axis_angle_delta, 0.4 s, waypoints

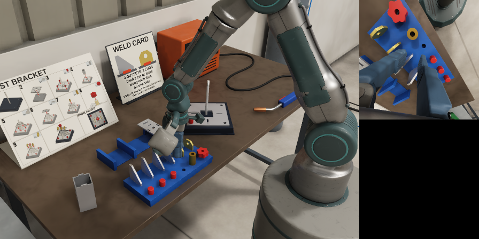R 377 263 910, 0 0 -100, -80 60 0, 30. Base. Camera -409 708 1640, 72 -42 -55, -49 -87 1

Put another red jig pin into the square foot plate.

position: -4.4 3.7 -1.5; rotation: -0.02 0.03 1.00 6.6
base: 0.0 0.0 0.0
